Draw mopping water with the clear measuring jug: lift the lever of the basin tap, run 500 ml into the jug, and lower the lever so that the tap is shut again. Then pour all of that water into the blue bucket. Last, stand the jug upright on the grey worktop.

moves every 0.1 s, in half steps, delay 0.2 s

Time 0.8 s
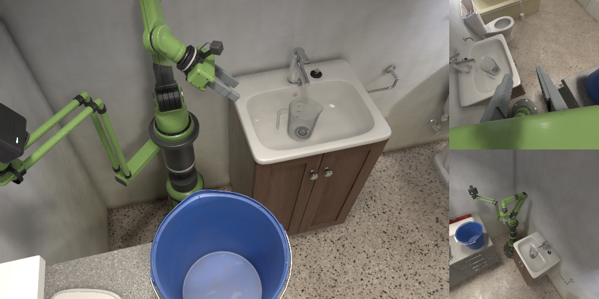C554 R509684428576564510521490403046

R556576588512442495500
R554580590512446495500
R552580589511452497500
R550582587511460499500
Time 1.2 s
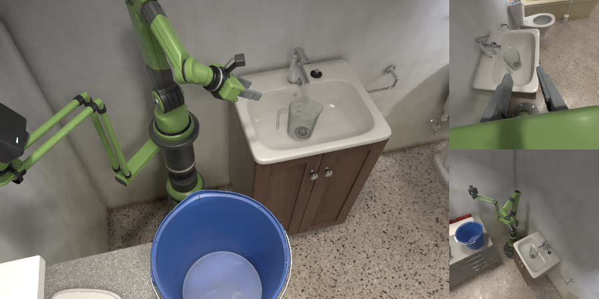C554 R521701447567559546559496419046

R548584586509466498500
R547584584506474500500
R545584582504480501500
R546584580501488502500
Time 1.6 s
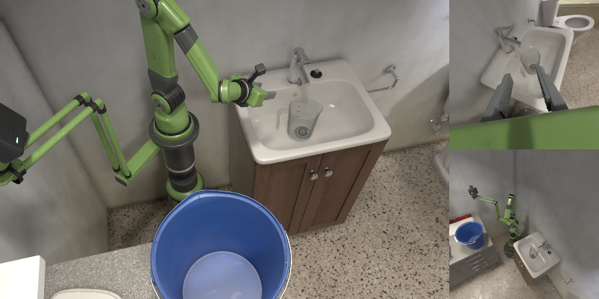C554 R530716463555556562575500434046

R543582573501496504500
R539578566499504504500
R534576560497512505500
R531574555497518505500
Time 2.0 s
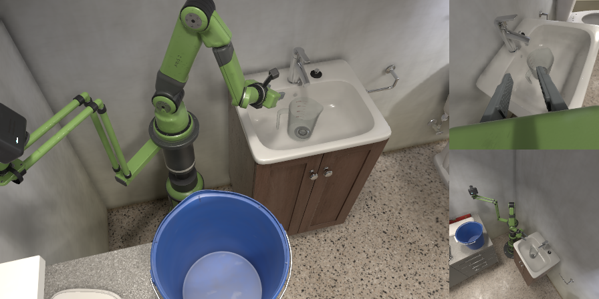C554 R539734479550557565578502438046

R528572552495520505500
R528568546491522502500
R528568544489526501500
R529564540488524499500
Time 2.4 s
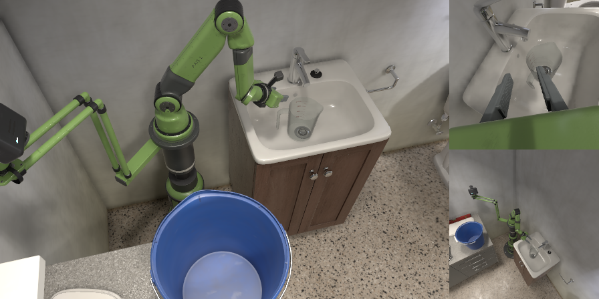C554 R546751492558562553567501426046

R528556536486520497500
R526546527491514496500
R526534521
R518520511
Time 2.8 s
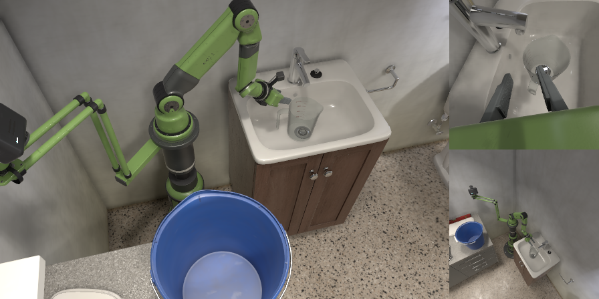C554 R551762499565564541558494419046

R509508504
hold
hold
R502500500
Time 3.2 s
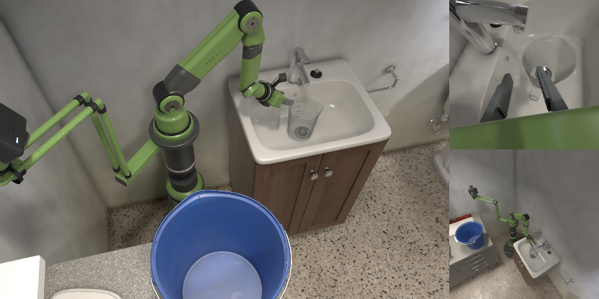C554 R553764500565564541557494418046

R509508504
R518518509
R531528516
R540534522
R540536522
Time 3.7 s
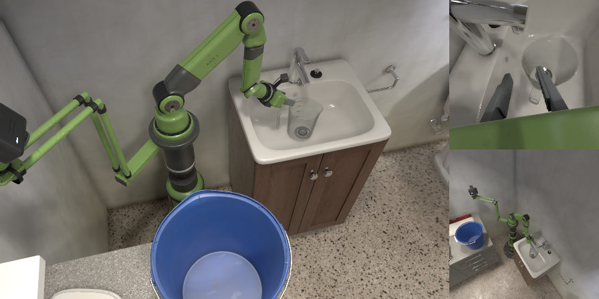C554 R556767501565564541557494418046

R534534521
R525526515
R518518511
hold
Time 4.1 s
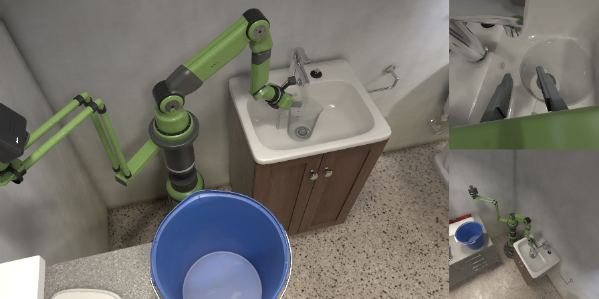C554 R564774506565564541557494418046

R501502502
R500500500
hold
R500500500500500500460
R500500500500500500460
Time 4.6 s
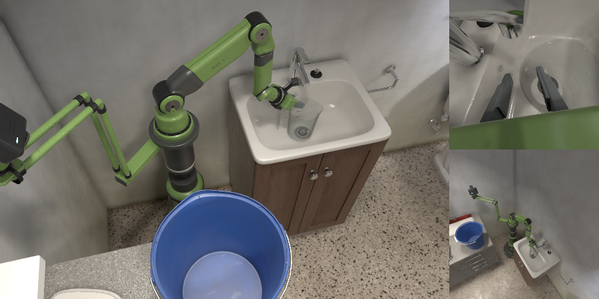C554 R566776507565564541557494418046

R500500500500500500460
R500500500500500500464
hold
hold
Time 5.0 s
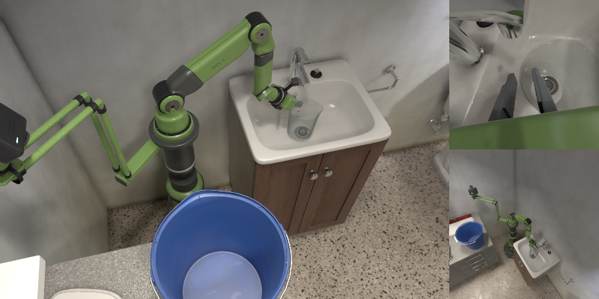C554 R566776507565564541557494418009

hold
hold
hold
hold
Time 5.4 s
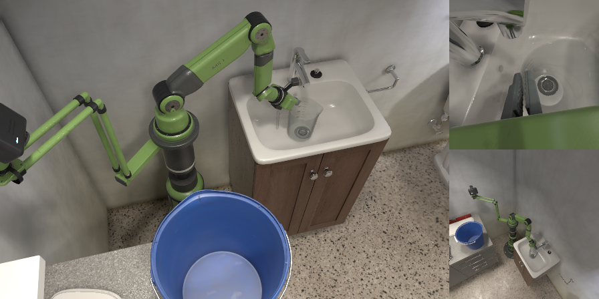C554 R565776507565564541557494418007

R500492500
R498484500500496500500
R494484499500484500500
R488488499500472500500
R484492498498464500500
R481496495498458500500
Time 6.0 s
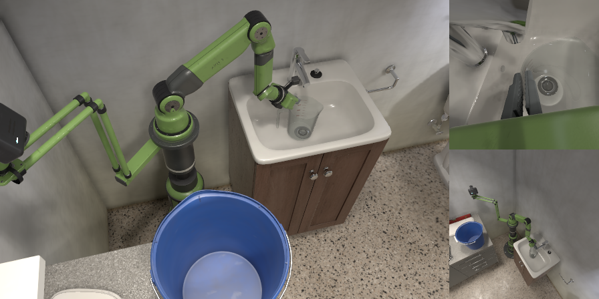C554 R564773507560564548566495425007

R483500496500458500500
R483500494500458500500
R483500494500458498500
R484500492500460498500
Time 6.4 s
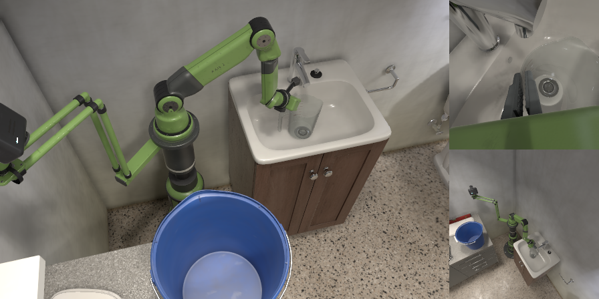C554 R560772506543564564585494448007

R486500490500460500500
R488498489498460500500
R488500489498460500500
R488500489500460500500
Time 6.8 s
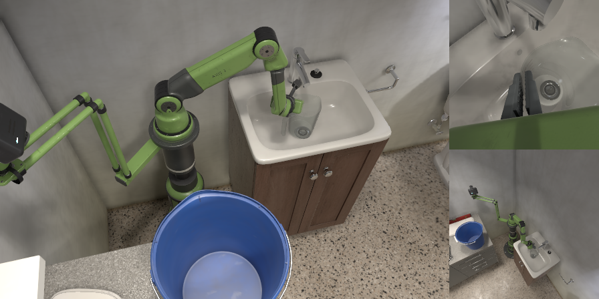C554 R558772504525564573596494472007

R491500485500458500500
R492500483500456498500
R492500483500454498500
R494500482499454498500
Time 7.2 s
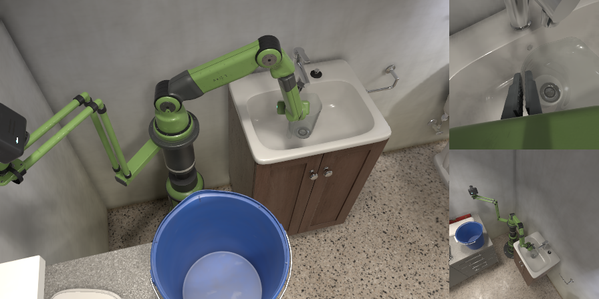C554 R556772501499564577600494506007

R497500481499452498500
R497500479500450500500
R499500479500450500500
R503500478498450500500
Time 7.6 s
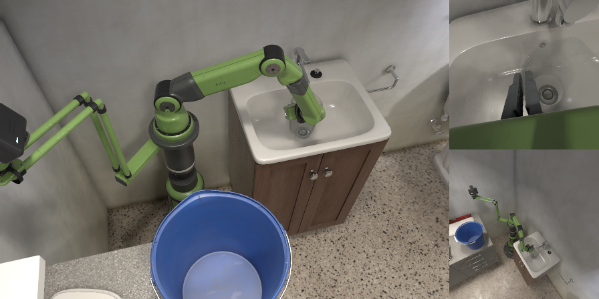C554 R555772497473564572591494540007

R507500481498452500500
R509502482500454500500
R507506487502464499500
R504510491500476498500
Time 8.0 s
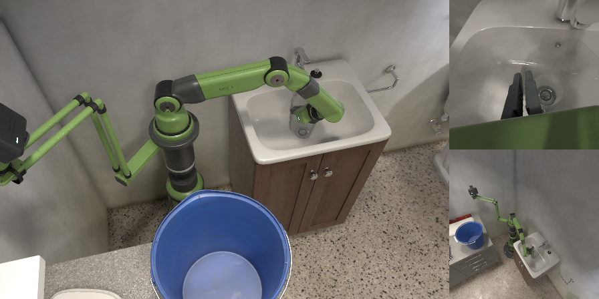C554 R556773493451565559574495567007

R503512497500488500500
R502512499
R500508500
hold
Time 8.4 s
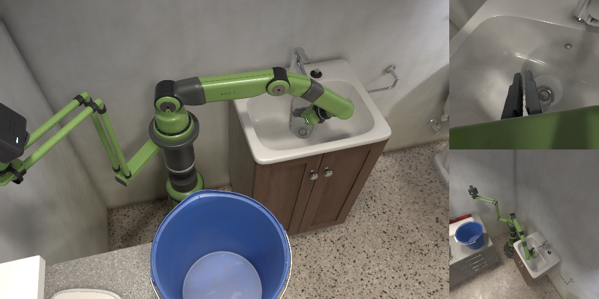C554 R556775492443564551563495578007

hold
R500502500500500500539
hold
hold
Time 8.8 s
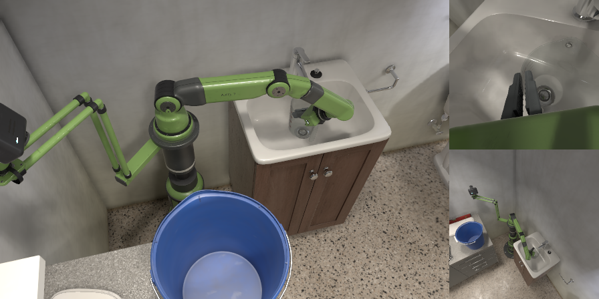C554 R556775492443564551563494578007

hold
hold
hold
hold
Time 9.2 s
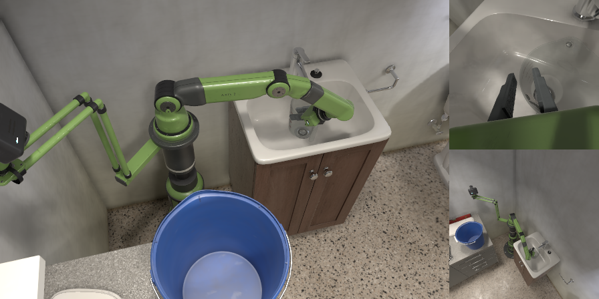C554 R556776492443564551563494578045

hold
R502496500
R507486498
R512470493
R517448484
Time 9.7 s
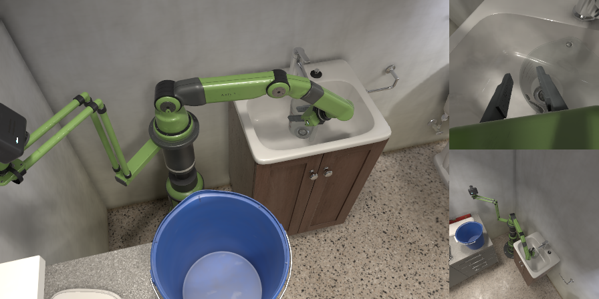C554 R557775492443564551563494578046

R521428483502502500500
R527404499502516500500
R529388518503532503500
R529382534505544505500
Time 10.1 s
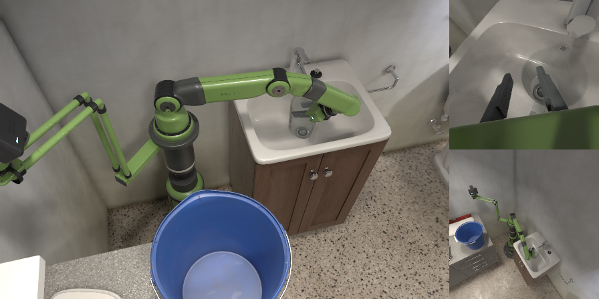C554 R561760489445564554566494575046

R524390543506550508500
R521396555508552510500
R516406560510552511500
R504430567508544510500
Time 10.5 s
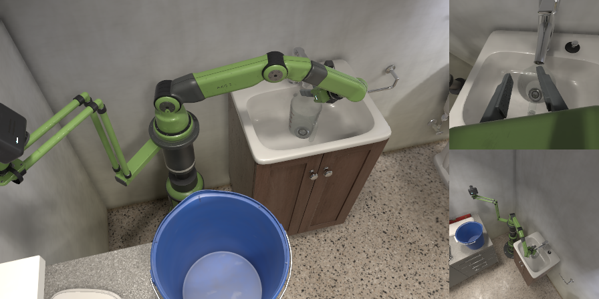C554 R567736498464559572588495547046

R494456566504534509500
R491490551
R494512533
R496514517
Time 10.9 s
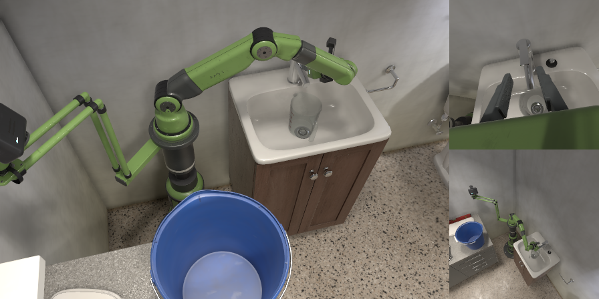C554 R567726511480555581597500524046

hold
hold
hold
R498508510
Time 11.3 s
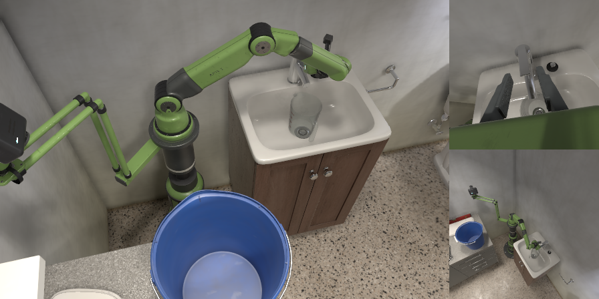C554 R566728513480555581597500525046

R496516524
R491524537500502502500
R489528543
R491526537
R494518525
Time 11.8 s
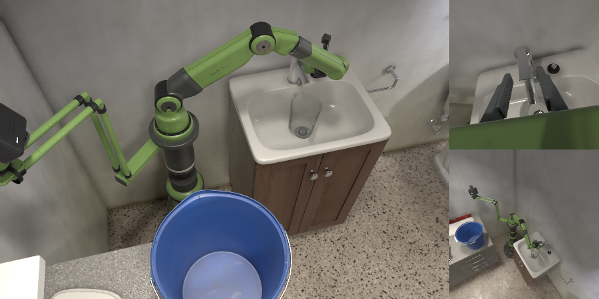C554 R565732519480555581597500524046

R497508512
R501502504
hold
R500498500
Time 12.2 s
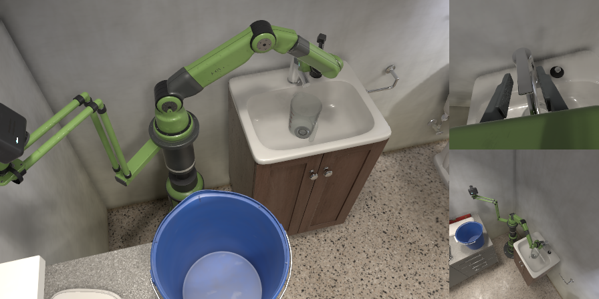C554 R563735524480555581597500524046

R500500500500500500460
R500500500500500498460
R500500500500500500460
hold
R500500500500500500465
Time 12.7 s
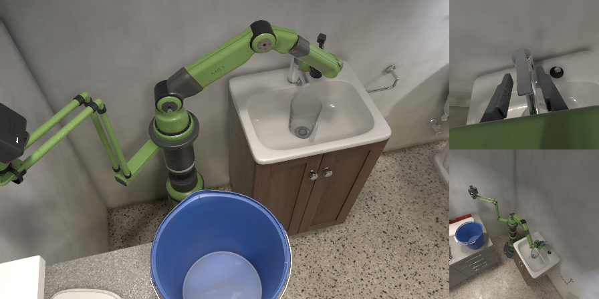C554 R564735524480555581597500524035

hold
hold
hold
hold
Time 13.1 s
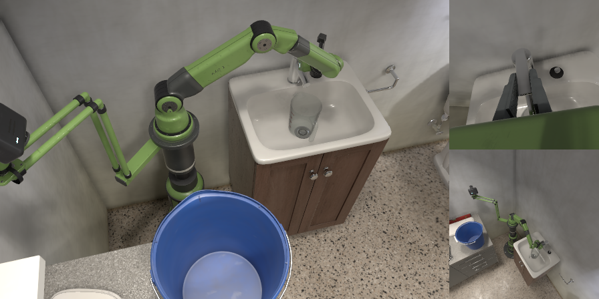C554 R564735524480555581597500524022

hold
R498496500490500498500
R498492500481500495500
R498488501469500492500
R497486503463500491500
R499486504466500489500
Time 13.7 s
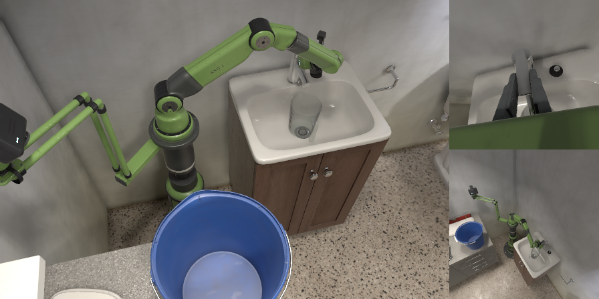C554 R564733524482566573597501524022

R499488504471500491500
R500492502483500494500
hold
hold
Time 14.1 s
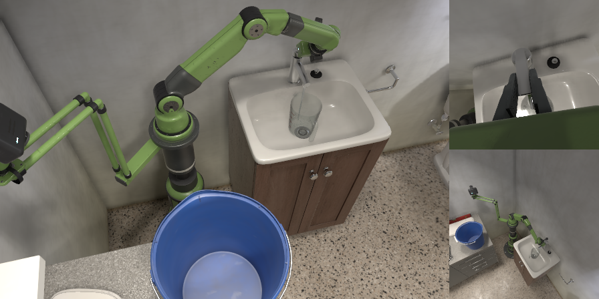C554 R563731525485580558597501524022

hold
hold
hold
hold
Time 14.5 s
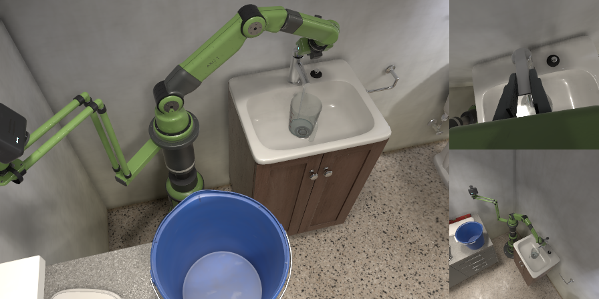C554 R563731525486581557597501524022

hold
hold
hold
hold
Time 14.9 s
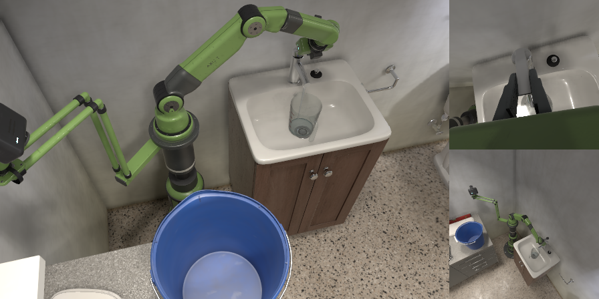C554 R563731525486581557597501524022

hold
hold
hold
hold
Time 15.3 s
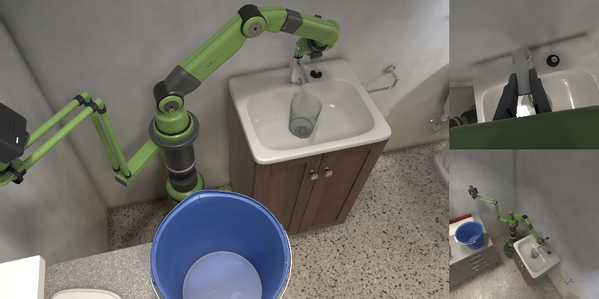C554 R563731525486581557597501524022

hold
hold
hold
hold
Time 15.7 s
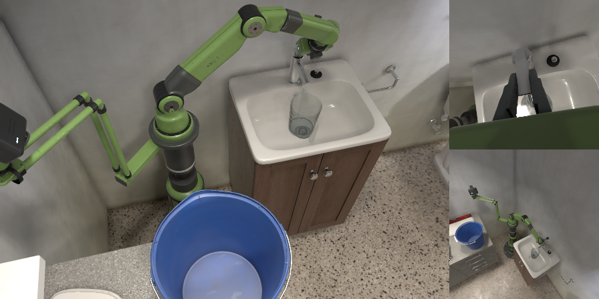C554 R563731525486581557597501524022

hold
hold
hold
hold
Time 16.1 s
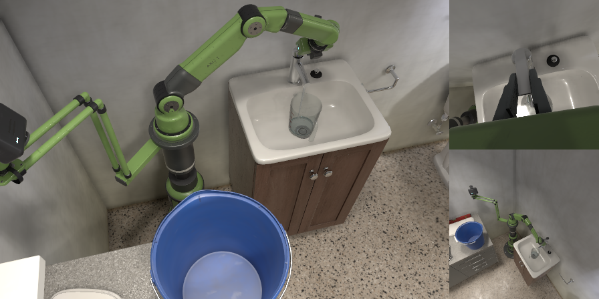C554 R563731525486581557597501524022

hold
hold
hold
hold
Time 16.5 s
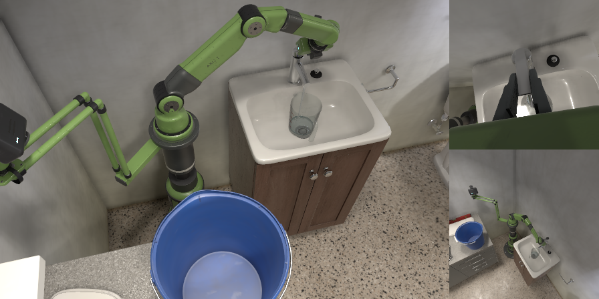C554 R563731525486581557597501524022

hold
hold
hold
hold
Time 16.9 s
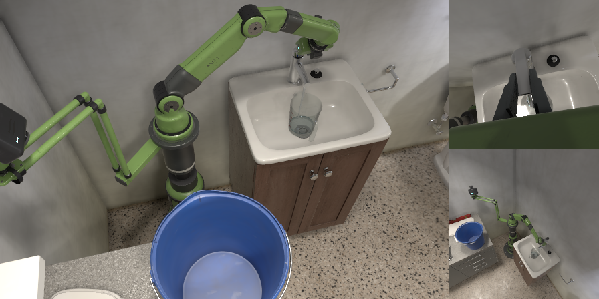C554 R563731525486581557597501524022

hold
hold
hold
hold
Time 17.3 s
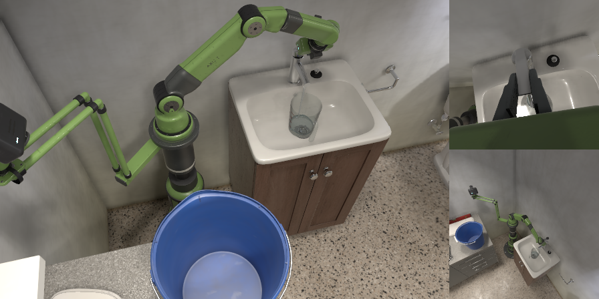C554 R563731525486581557597501524022

hold
hold
hold
hold
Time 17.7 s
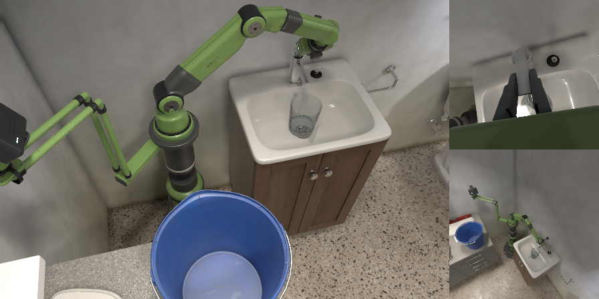C554 R563731525486581557597501524022

hold
hold
hold
hold
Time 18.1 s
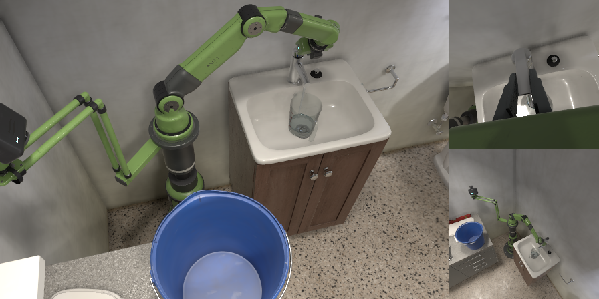C554 R563731525486581557597501524022

hold
hold
hold
hold
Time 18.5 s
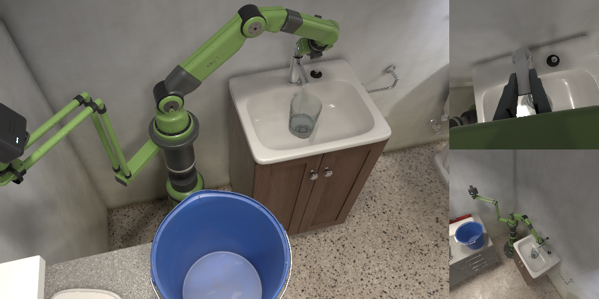C554 R563731525486581557597501524022

hold
hold
hold
hold
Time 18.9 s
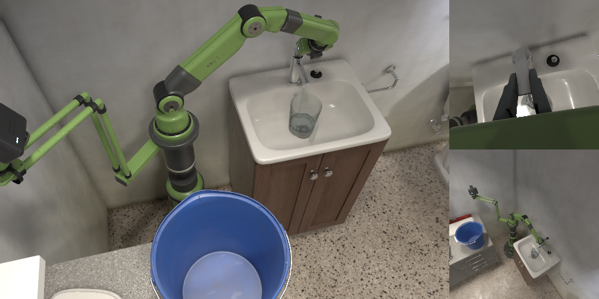C554 R563731525486581557597501524022

hold
hold
hold
hold
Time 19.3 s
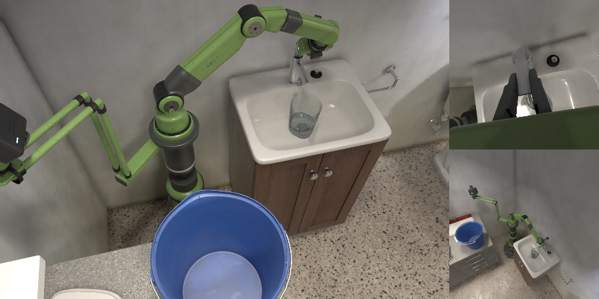C554 R563731525486581557597501524022

hold
hold
hold
hold
